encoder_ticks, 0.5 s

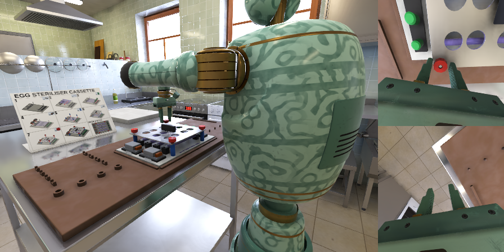R joints 113 53 -106 90 -114 105 2, 519 -336 164, 0 0 -100, 0 100 0, 34. L joints 97 28 -94 79 123 -104 89, 557 156 103, 0 0 -100, -8 100 0, 37. Torso joints 338. Base. Camera -316 561 323, 82 -51 -26, -54 -84 -3
3336,2656,837,3069,756,3244,2066,34,3149,2361,982,2942,3451,859,3057,37,338,0,0,2048

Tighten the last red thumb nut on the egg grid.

3336,2656,837,3069,756,3245,2067,34,3076,2360,1099,2944,3420,764,2410,20,338,0,0,2048
